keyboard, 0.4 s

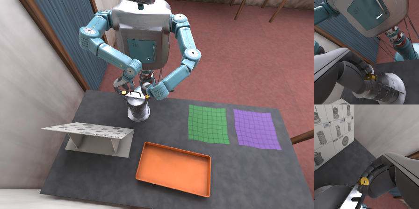R -196 730 523, 10 100 -2, -99 10 12, 20, tips 14 29 124, 21 63 124, 4 65 125. L -46 730 501, -10 99 3, 56 8 -82, 19, tips 15 -30 123, 21 -63 124, 4 -65 125. Base. Camera 965, 1 86 51, 100 -2 0

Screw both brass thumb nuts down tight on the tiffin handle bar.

R> r19 s1 k2 q19 z11 thumb 0 -7 0 index 0 7 0 middle 0 6 0 L> a1 r19 i1 q19 l1 z11 thumb 0 7 0 index 0 -6 0 middle 0 -5 0
